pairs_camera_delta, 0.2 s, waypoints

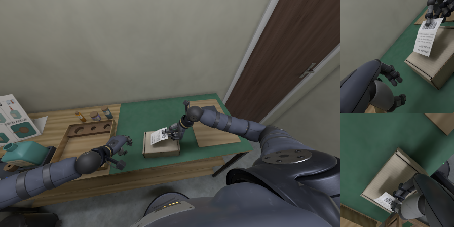R -29 112 646, -92 32 24, 39 57 72, 0, tips 15 39 124, 23 51 124, 6 50 124, -10 43 56, -22 42 51. L -228 183 602, 4 52 85, -24 84 -50, 25, tips 15 -26 124, 24 -67 125, 6 -67 125, -10 -40 66, -21 -39 60. Base. Camera 727, 0 -65 -76

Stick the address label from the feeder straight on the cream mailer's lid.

R: position x=+0 y=+6 z=+9 rotation rx=+2.3 ry=+2.1 rz=-1.8 grip=+1 thumb thumb_x=+0 thumb_y=+8 thumb_z=-3 index index_x=-1 index_y=-5 index_z=-2 middle middle_x=+0 middle_y=-4 middle_z=-2 ring ring_x=+0 ring_y=+0 ring_z=+0 little little_x=+0 little_y=+0 little_z=+0 | L: position x=+0 y=+0 z=+0 grip=+1 thumb thumb_x=+0 thumb_y=+0 thumb_z=+0 index index_x=+0 index_y=-1 index_z=+0 middle middle_x=+0 middle_y=+0 middle_z=+0 ring ring_x=+0 ring_y=+0 ring_z=+0 little little_x=+0 little_y=+0 little_z=+0 | base forward=+0 left=+0 turn_left=+0.0
